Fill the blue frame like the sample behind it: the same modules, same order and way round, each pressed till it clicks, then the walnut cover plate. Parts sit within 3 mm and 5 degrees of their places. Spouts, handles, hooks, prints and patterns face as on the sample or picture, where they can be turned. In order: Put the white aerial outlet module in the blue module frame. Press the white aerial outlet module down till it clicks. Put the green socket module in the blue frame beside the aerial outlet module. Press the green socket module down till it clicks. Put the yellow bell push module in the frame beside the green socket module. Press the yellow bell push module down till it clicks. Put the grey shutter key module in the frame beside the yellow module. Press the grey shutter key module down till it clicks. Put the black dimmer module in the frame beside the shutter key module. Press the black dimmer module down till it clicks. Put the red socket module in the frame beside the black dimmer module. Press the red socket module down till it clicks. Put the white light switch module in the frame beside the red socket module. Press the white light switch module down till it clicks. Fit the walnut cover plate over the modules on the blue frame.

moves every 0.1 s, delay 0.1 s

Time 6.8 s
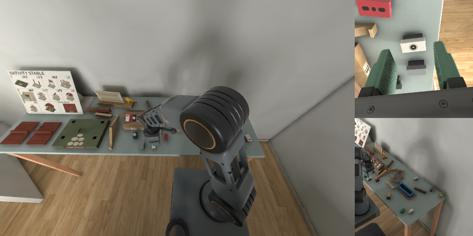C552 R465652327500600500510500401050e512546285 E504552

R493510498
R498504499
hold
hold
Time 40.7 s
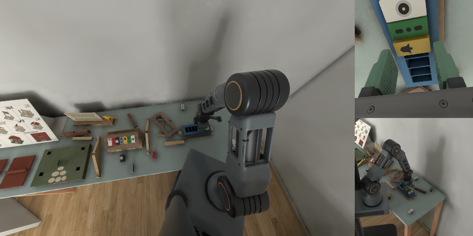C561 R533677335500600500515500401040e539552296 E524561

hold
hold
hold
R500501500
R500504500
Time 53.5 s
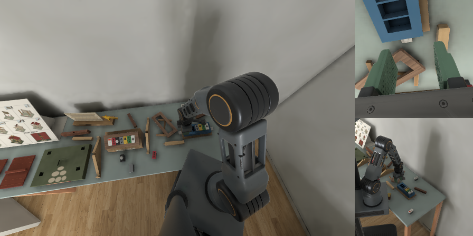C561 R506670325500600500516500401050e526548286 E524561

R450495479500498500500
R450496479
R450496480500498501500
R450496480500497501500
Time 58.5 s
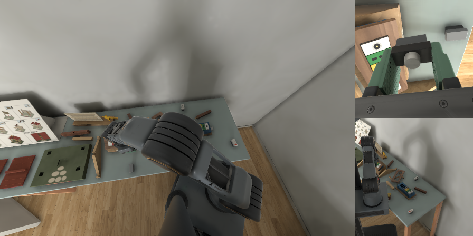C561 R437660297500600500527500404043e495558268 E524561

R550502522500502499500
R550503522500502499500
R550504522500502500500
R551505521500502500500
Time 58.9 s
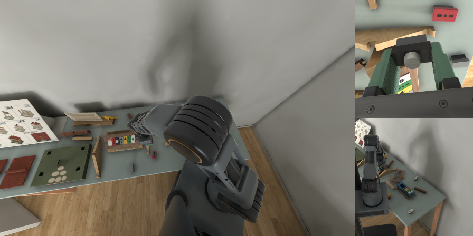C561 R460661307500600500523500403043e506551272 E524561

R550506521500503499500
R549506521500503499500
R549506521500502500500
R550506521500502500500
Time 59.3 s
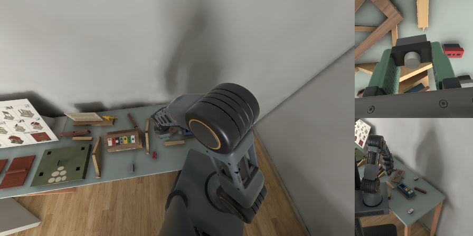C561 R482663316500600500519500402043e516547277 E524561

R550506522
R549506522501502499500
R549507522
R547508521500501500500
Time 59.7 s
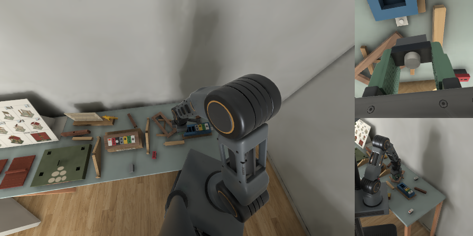C561 R504666325500600500517500401043e525546282 E524561

R540510518500501500500
R532512515
R520513510
R510513505500501500500
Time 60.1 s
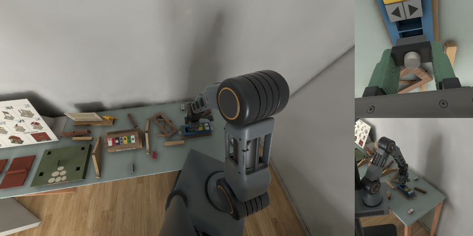C561 R520671332500600500516500401043e533548289 E524561

R503509502
hold
R500500500
R500499500
hold
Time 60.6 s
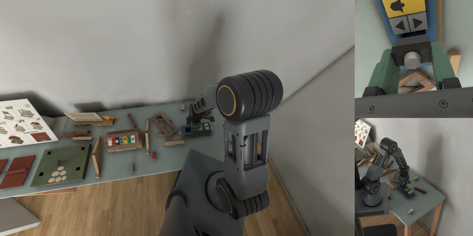C561 R522674333500600500515500401043e533551293 E524561

hold
R501507500
R501514500
R501513500
R500509500
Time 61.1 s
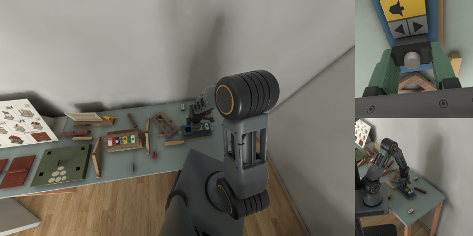C561 R522677333500600500515500401043e533553295 E524561

R500507500
R500508500500500499500
R501508500
R501510500
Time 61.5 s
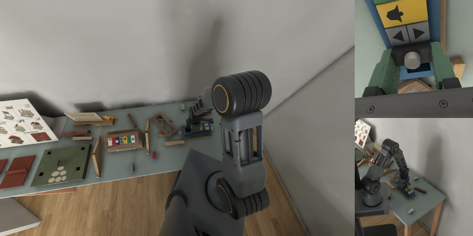C561 R522680333500600500515500401043e532555297 E524561

R501509500
hold
hold
R500502500
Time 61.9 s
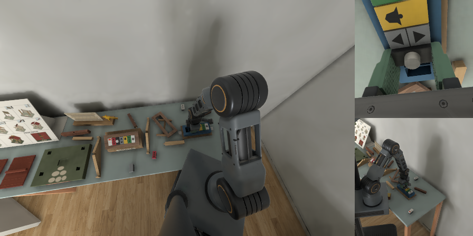C561 R522682334501600500515500401043e532556298 E524561

R500500500500500500510
R500500500500500500507
hold
hold
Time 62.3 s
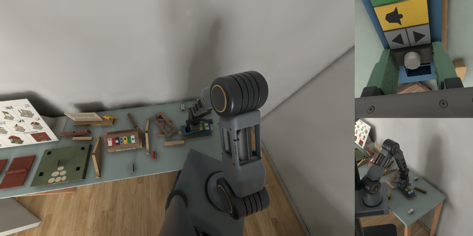C561 R522682333501600500515500401050e532556298 E524561

R500498500
R500491500
R500485500
R500489500
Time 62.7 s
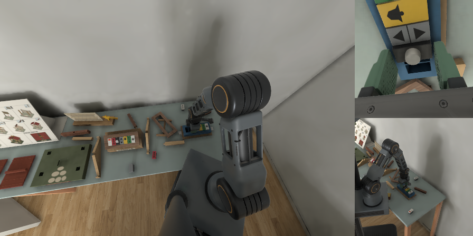C561 R522679333500600500515500401050e532555297 E524561

R500496500
hold
R500500500500500501475
hold
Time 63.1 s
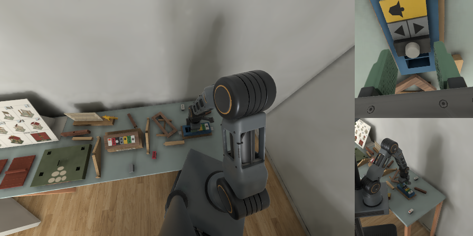C561 R522677333500600500515500401050e533553295 E524561

R501500500500500500500
hold
R500500500
hold
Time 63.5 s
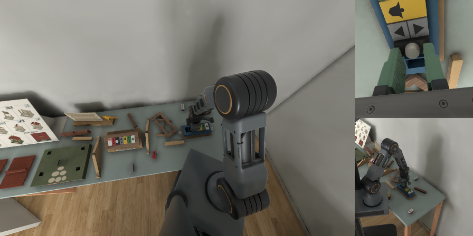C561 R522677333500600500515500401025e533553295 E524561

hold
R500503500
R500507500
R500508500
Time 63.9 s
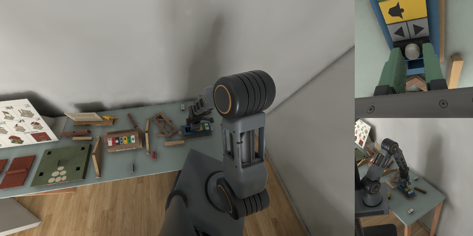C561 R522678333500600500515500401025e533553295 E524561

R500508500
R500510500
R500513500
R500516500
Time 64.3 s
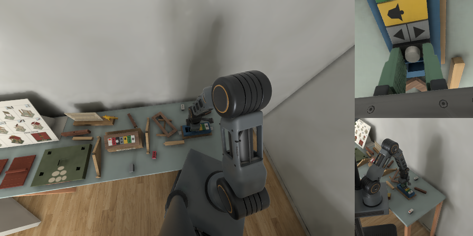C560 R522680334500600500515500401025e532555297 E524561

R500519500
hold
R500501502500500500500
hold
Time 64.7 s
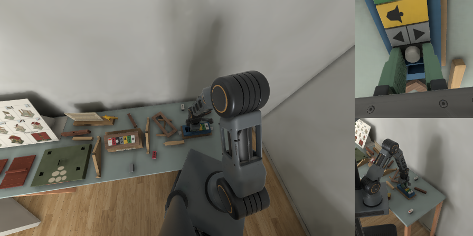C561 R522680334501600501515500401025e532555297 E524561

hold
hold
hold
R500499499
R500496498500500500525
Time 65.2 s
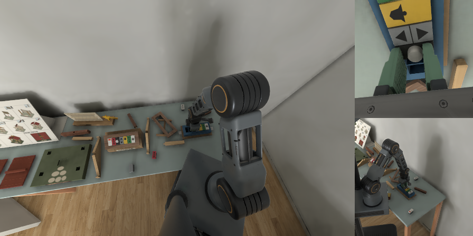C561 R522680334501600501515501401025e532555297 E524561

R496488497
R491481493
R479483485
R467491478
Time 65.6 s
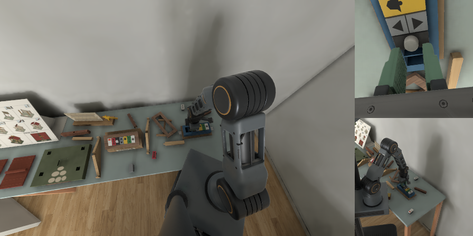C561 R520676332501600501515501401025e532552293 E524561

R462498474499501500500
R460501472499502500500
R460502472500503500500
R459503471500503500500
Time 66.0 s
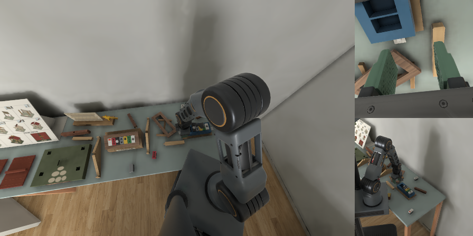C561 R504673321501600500513500401050e523549286 E524561

R459504472500503501500
R458504472500504501500
R459504472500504500500
R459504472499503500500
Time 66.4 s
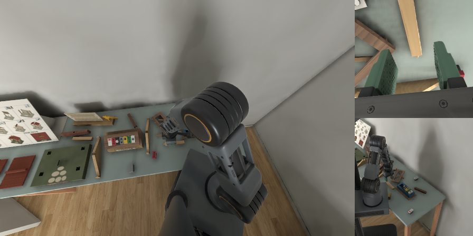C561 R485675309501600500508500400050e513550280 E524561

R460504472499503501500
R463504474500503501500
R467505478500503501500
R473507482
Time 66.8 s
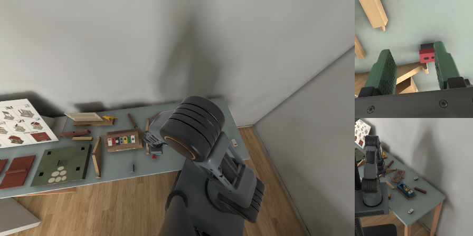C561 R468677296501600500504500400050e503553273 E524561

R482509488
R491509493500501500500
R496506498
hold
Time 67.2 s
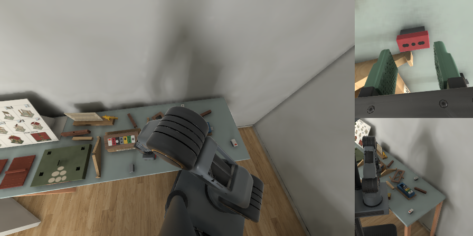C561 R460680291500600500502500400050e497557271 E524561

R500500500
hold
R500501500
R498507501
R497514501
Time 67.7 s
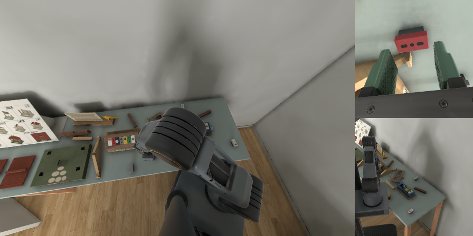C561 R459681291500600500501500400050e496558271 E524561

R498517500
R500516500
R500510500
hold
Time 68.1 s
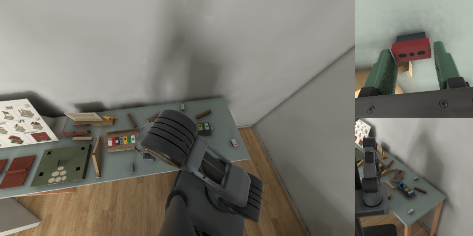C561 R458688291500600500501500400050e492563273 E524561

hold
R501499500500500500460
R501500500500500500460
R500500500500500500460
hold
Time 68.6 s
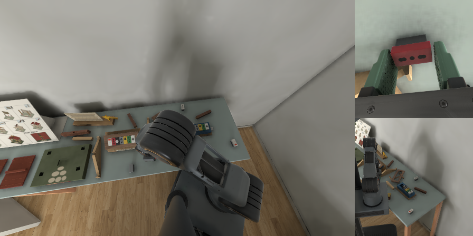C561 R458688291500600500501500400050e492563273 E524561

R500500500500500500460
R500500500500500500490
R500498500500500500490
R500491500500500500490
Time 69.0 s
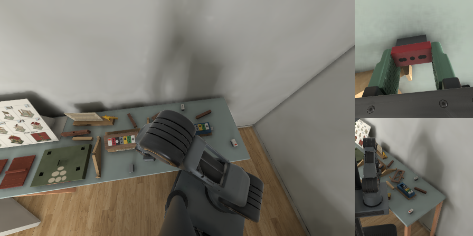C561 R458688291500600500501500400043e492563273 E524561

R501482501
R504472503
R510466507
R522469516
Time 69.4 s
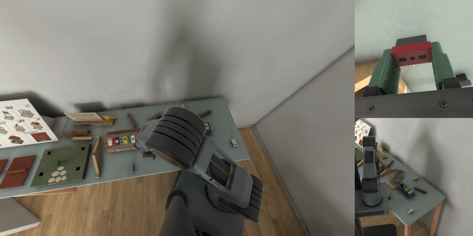C561 R460677292500600500502500400043e499555271 E524561

R534476524499499500500
R541486529499498500500
R543493530500498500500
R543496531500497500500
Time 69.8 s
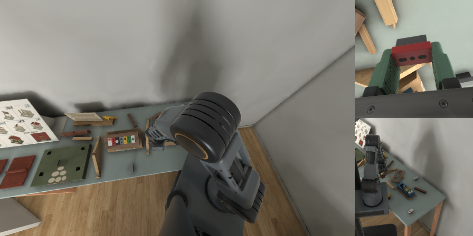C561 R475670303499600499503499400043e509549274 E524561

R544497532500496499500
R544498532501496499500
R545499532501496500500
R544500531500496500500
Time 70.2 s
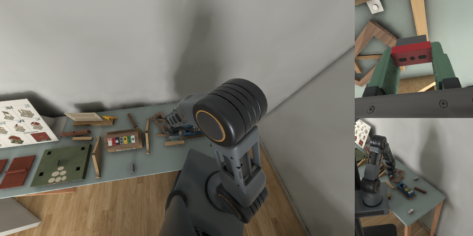C561 R494668316500600500509500400043e520547280 E524561

R542501530500497500500
R537502527500497499500
R530504522500497499500
R520507516
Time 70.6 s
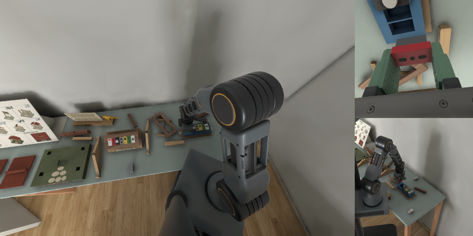C561 R513669330500600499514499401043e530548288 E524561

R512509510
R506506504
hold
hold
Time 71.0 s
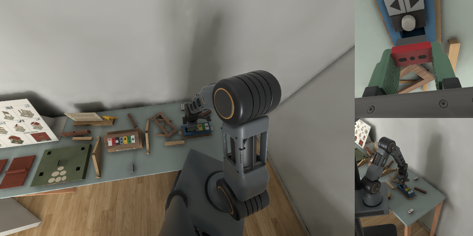C561 R516672332500600499514499401043e531550290 E524561

hold
R500511500500499500500
R500521500
R500519501
R500511500501500500500
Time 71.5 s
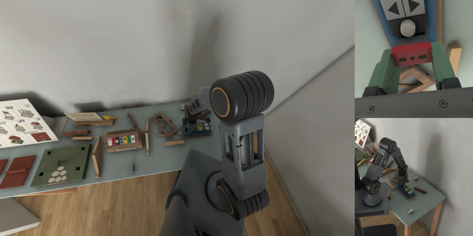C561 R516677332500600499515499401043e529554295 E524561

R500508499
R500508500
R500508500
R500510500
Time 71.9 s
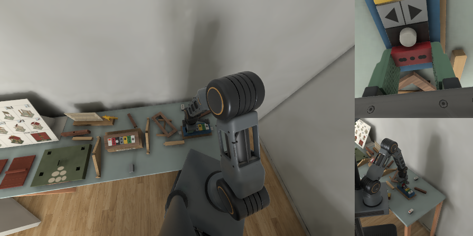C561 R516680333500600500515500401043e529555297 E524561

R500509500
hold
hold
R500502500
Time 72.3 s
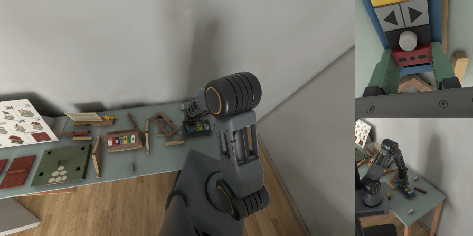C561 R516682333500600500515500401043e528556297 E524561

R500500500500500501510
R499500500500500501507
hold
hold
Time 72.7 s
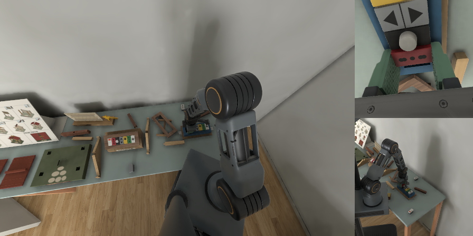C561 R516682332500600500515500401047e528556297 E524561

R500498500
R501491500
R500484500499500500500
R500488499
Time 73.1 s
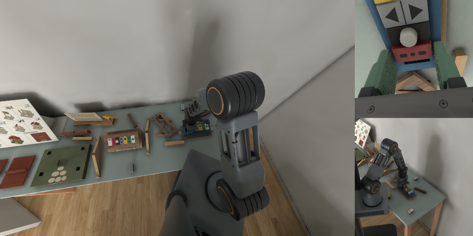C561 R516679332500600500515500401050e529555296 E524561

hold
hold
R500500500500500500475
R500500500
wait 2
